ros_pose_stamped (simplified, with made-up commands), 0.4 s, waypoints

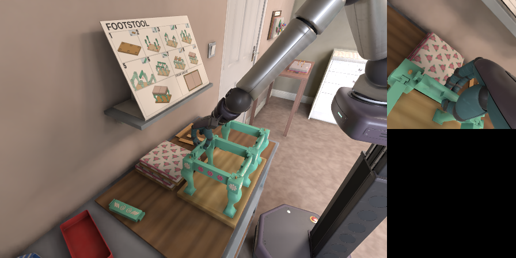R 586 239 211, -2 -1 -100, 98 -21 -1, 12, tips 15 32 124, 24 59 125, 6 59 125, -10 43 56, -22 42 51. Base. Camera 411 785 659, 30 -78 -55, -93 -36 1
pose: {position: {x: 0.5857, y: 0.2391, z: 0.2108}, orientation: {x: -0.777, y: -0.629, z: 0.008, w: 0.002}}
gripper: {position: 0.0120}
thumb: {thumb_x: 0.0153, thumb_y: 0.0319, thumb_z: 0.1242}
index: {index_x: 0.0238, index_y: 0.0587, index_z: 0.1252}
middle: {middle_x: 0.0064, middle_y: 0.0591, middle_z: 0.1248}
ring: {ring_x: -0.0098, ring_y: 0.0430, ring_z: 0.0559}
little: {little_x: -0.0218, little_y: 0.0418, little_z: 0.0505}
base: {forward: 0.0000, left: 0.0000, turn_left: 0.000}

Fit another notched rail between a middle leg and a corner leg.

pose: {position: {x: 0.5868, y: 0.2391, z: 0.2018}, orientation: {x: -0.777, y: -0.629, z: 0.011, w: -0.004}}
gripper: {position: 0.0000}
thumb: {thumb_x: 0.0173, thumb_y: 0.0481, thumb_z: 0.1185}
index: {index_x: 0.0226, index_y: 0.0503, index_z: 0.1223}
middle: {middle_x: 0.0059, middle_y: 0.0514, middle_z: 0.1213}
ring: {ring_x: -0.0100, ring_y: 0.0428, ring_z: 0.0558}
little: {little_x: -0.0215, little_y: 0.0419, little_z: 0.0504}
base: {forward: 0.0000, left: 0.0001, turn_left: 0.000}
